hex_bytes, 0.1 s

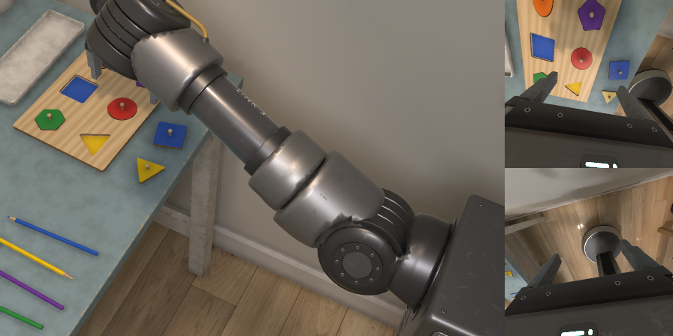R 533 813 721, 0 100 0, 90 0 -43, 110. L -138 1008 907, 0 100 1, 90 0 -43, 110. Camera 1119, 7 81 59, 100 -9 0

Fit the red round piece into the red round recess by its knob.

800800800800800800000801800800800800800000
